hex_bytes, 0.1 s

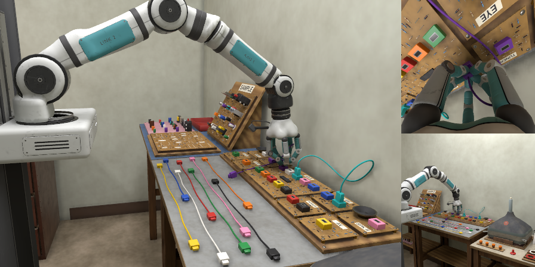R 276 324 1025, 12 99 3, 97 -13 22, 6, tips 0 -10 143, 14 -1 140, 6 10 141, -6 10 140, -14 -1 141. Base. Camera 373, 0 22 98, 100 0 0

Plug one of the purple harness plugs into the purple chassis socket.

8007FA819800800800D57800800800800800800800800800800800800800800800800800800
